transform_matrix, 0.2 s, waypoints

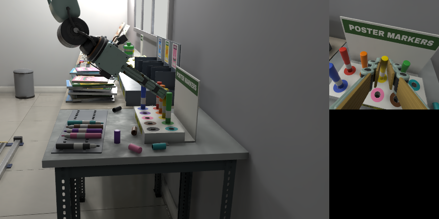R 1015 -265 135, 83 10 -55, 12 -99 0, 18. Base. Camera 823 -1379 388, 18 94 -27, 98 -18 4
matrix: 0.551 0.123 0.826 1.015 0.068 -0.992 0.103 -0.265 0.832 0.000 -0.555 0.135; gripper: 0.018
base: 0.000 0.000 0.000

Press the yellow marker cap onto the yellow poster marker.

matrix: 0.572 0.123 0.811 1.014 0.072 -0.992 0.100 -0.265 0.817 0.001 -0.576 0.134; gripper: 0.032
